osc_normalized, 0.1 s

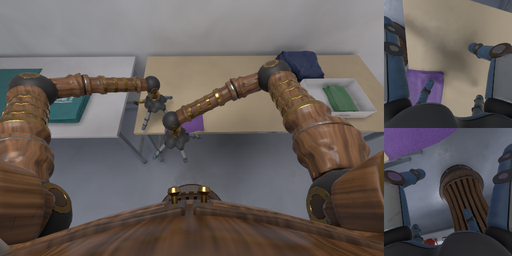R 420 64 854, -6 -3 -100, -91 -40 7, 145, tips 0 -83 179, 142 0 161, 0 81 179, -146 0 158. L 667 203 848, 6 8 -99, 57 81 10, 132, tips 0 77 179, 141 0 162, 0 -74 179, -143 0 161. Base. Camera 103 0 1702, 46 -2 -89, -3 -100 0

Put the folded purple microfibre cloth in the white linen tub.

[0.010, -0.042, 0.006, 0.002, -0.002, -0.015, -0.45, 0.000, 0.000, 0.000, 0.006, 0.000, -0.006, 0.000, 0.019, 0.000, -0.012, 0.000, -0.019, -0.009, -0.008, -0.002, 0.000, 0.000, 0.000, -0.30, 0.000, -0.011, 0.000, 0.000, 0.000, 0.000, 0.000, 0.000, 0.000, 0.000, 0.000, 0.000, 0.000, 0.000, 0.000]
